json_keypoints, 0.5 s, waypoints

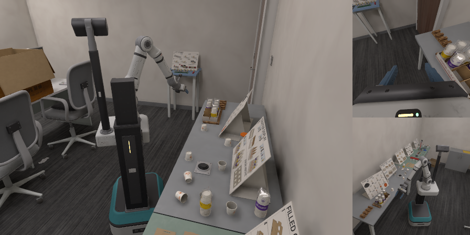R 372 -456 986, 60 -50 -63, -64 -77 1, 74. Base. Camera -1414 -125 1606, 89 -13 -43, -15 -99 -1
{"arm": {"points": [300.6, -396.1, 1061.3, 402.4, -420.0, 985.8, 342.2, -492.6, 986.5]}, "base": [0.0, 0.0, 0.000]}

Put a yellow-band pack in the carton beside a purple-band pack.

{"arm": {"points": [298.0, -396.2, 1062.5, 399.8, -420.4, 987.1, 339.2, -492.8, 987.6]}, "base": [-72.4, 3.7, -0.073]}
